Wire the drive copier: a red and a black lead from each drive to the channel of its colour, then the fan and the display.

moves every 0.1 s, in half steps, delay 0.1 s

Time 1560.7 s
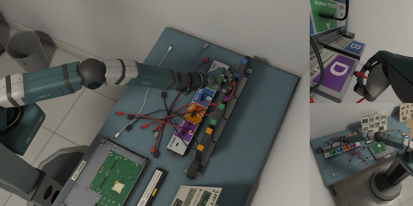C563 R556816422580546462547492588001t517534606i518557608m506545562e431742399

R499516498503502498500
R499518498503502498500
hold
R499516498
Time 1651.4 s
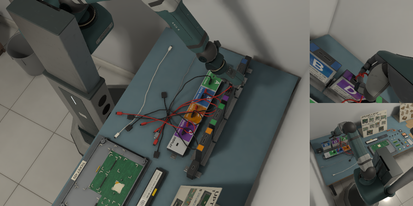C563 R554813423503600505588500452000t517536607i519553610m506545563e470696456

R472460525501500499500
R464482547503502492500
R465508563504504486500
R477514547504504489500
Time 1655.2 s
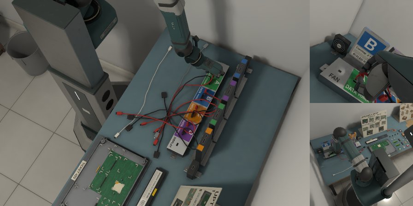C563 R541845453516598509587491452000t517536607i519553610m506545563e484711466

hold
hold
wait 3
R499498498
hold
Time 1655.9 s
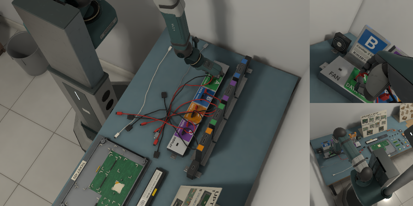C563 R541845453516598509587490452000t517536607i519553610m506545563e484711466

hold
hold
R500502503502502499500
R500502503502504496500
R500502503502504496500
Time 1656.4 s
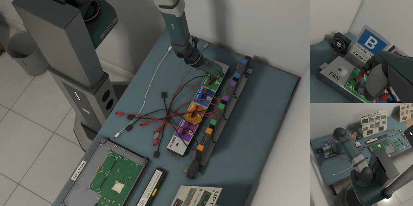C563 R541845454517598510586490451000t517536607i519553610m506545563e484712466

R501502502502502496500
R500502500
hold
hold
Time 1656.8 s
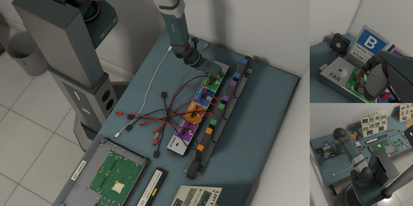C563 R541845454519598510586489450000t517536607i519553610m506545563e485712466

hold
hold
hold
hold
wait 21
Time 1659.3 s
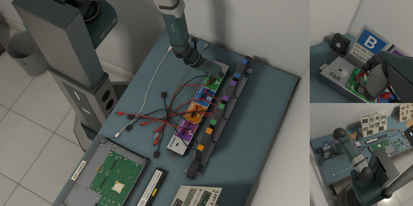C563 R541845454519598510586489450000t517536607i519553610m506545563e485712466

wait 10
R501502502
hold
hold
hold
R500502500
R500504500
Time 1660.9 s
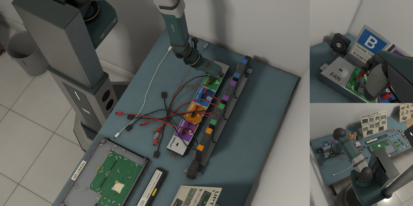C563 R541846454519598510586489450000t517536607i519553610m506545563e485713466

R500506500
R500506500
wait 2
R500504500
hold
R499504498
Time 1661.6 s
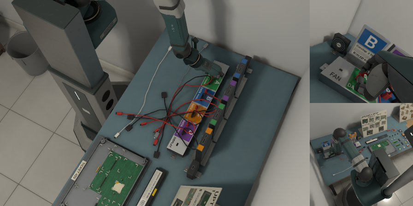C563 R541846454519598510586488450000t517536607i519553610m506545563e485713466

hold
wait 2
R499506498
R500508500
R500510500
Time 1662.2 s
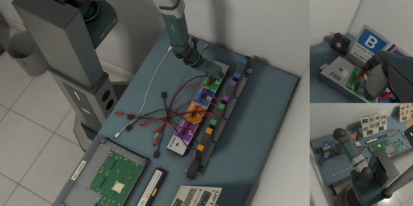C563 R541846454519598510586488450000t517536607i519553610m506545563e485713466

hold
hold
R500510500
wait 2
R500506500
R500504500
R500500500
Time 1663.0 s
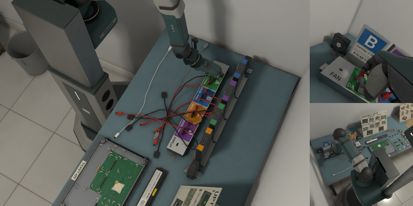C563 R541846454519598510586488450000t517535607i519553610m506545563e485713466

R500496500
R500496497
hold
hold
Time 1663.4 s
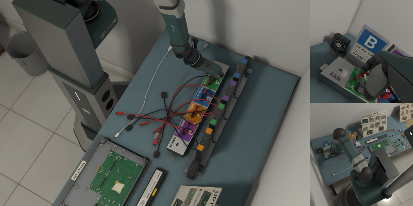C563 R541845454519598510586489450000t517536607i519553610m506545563e485712466

R501500502
hold
R500502500
R500502500
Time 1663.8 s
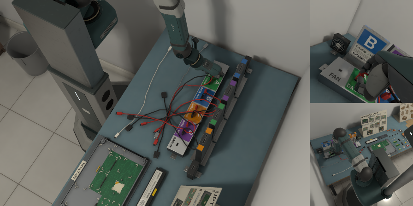C563 R541845454519598510586489450000t517536607i519553610m506545563e485713466

hold
hold
hold
hold
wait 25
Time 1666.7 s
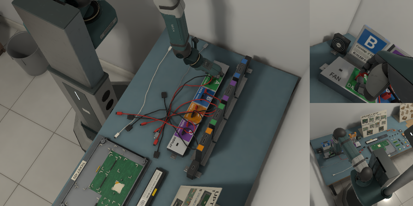C563 R541846454519598510586489450000t517536607i519553610m506545563e485713466

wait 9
R500500497
hold
hold
hold
R502502499
R502504499
R500504500
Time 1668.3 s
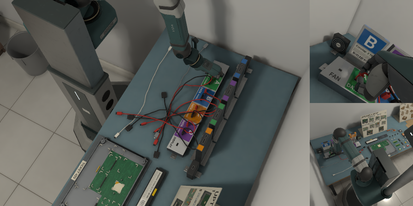C563 R541846454519598510586489450000t517535607i519553610m506545563e485713466

R500504500
hold
R500506500
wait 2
R500504500
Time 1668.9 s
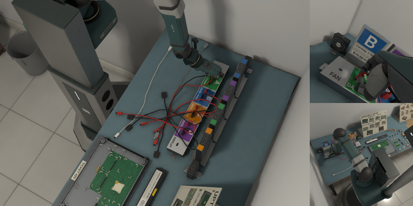C563 R541846454519598510586488450000t517535607i519553610m506545563e485713466

R500500500
R500498500502502499500
R498498501503504495500
R498498501503504495500
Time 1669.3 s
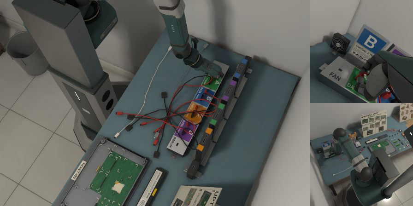C563 R541846454521597511585488448000t517536607i519553610m506545563e485713466

R498500501502504496500
hold
R500504500
hold
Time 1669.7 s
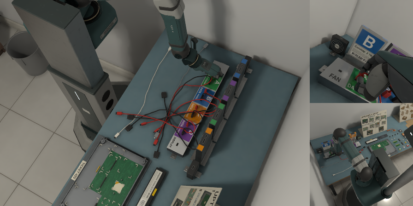C563 R541846454523597512584487447000t517536607i519553610m506545563e485714466

R500504500
hold
R500502500500500500500
hold
R502504499
hold
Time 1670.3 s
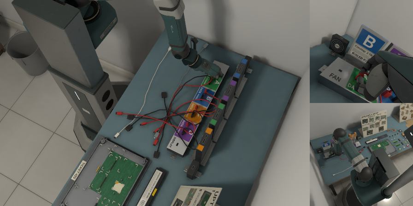C563 R541846454523597512584487447000t517536607i519553610m506545563e485714466

hold
hold
hold
R499504498
hold
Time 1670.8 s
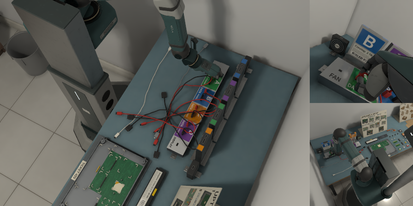C563 R541846454523597512584487447000t517535607i519553610m506545563e485714466

hold
R499504498
hold
R500506500
hold
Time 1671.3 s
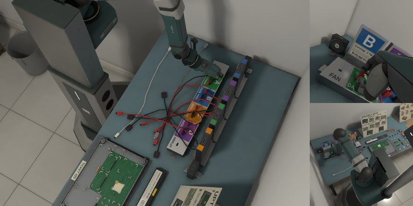C563 R541846454523597512584486447000t517535607i519553610m506545563e485714466

hold
hold
R502506499498498501500
R501506499496496501500
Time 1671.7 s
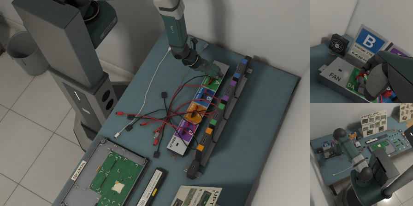C563 R541846454523597511584486447000t517535607i519553610m506545563e485714466

R501506499494494502500
R503506500495494504500
R503508500497496503500
R501510502497496500500
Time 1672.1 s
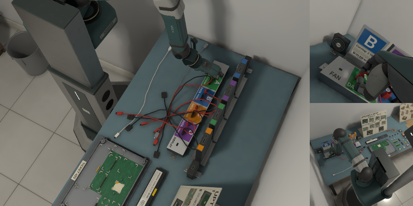C563 R541846454521597509586486451000t517535607i519553610m506545563e485714466

hold
R501510502498498501500
R503512500
hold
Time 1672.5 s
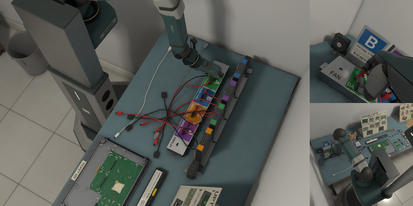C563 R541846454521597508586486452000t517535607i519553610m506545563e485714466

hold
Rt504528481i506475477
R503510503t505529480i507474476
R503510503499498501500i507474475
R504510504t505529479
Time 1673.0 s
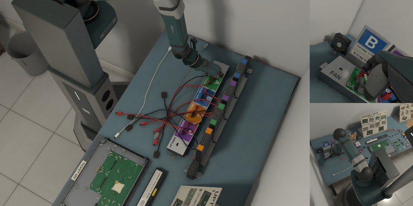C563 R541846454520598508587486452000t517535607i519553610m506545563e485714466

hold
R504512504499498501500
hold
hold
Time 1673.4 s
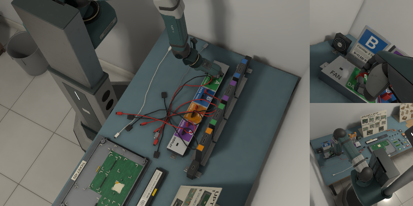C563 R541846454520598508587486453000t517535607i519553610m506545563e485714466

R504514504
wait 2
R503512503500500500500
R503510500501502499500
R501506499503504500500
R502504499503504500500
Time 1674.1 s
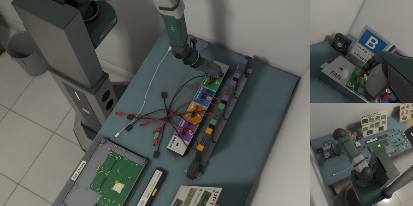C563 R541846454521597508586486452000t517535607i519553610m506545563e485714466

R499504498502504499500
R499504498502502499500
R500504497502502499500
hold
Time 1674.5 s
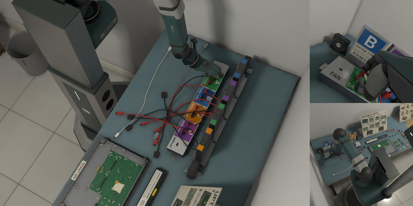C563 R541846454521597510585486450000t517535607i519553610m506545563e485714466

R500506500
R502508499
R500508500
R500510500
